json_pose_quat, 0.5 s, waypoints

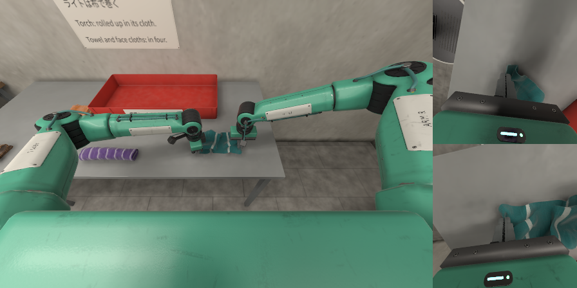R 528 -117 39, -1 0 -100, 0 100 0, 3. L 502 93 33, 2 1 -100, 97 25 3, 1. Base. Head 0 55. Camera 129 0 627, 57 0 -82, 0 -100 0
{"right": {"position": [0.528, -0.117, 0.039], "rotation": [0.004, 0.002, -1.000, 0.000], "gripper": 0.003}, "left": {"position": [0.502, 0.093, 0.033], "rotation": [0.007, 0.612, 0.791, 0.012], "gripper": 0.001}, "base": [0.000, 0.000, 0.000], "head": [0.000, 0.960]}

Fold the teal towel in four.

{"right": {"position": [0.546, -0.111, 0.109], "rotation": [0.004, 0.002, -1.000, 0.001], "gripper": 0.004}, "left": {"position": [0.526, 0.108, 0.109], "rotation": [-0.001, 0.638, 0.770, 0.004], "gripper": 0.000}}
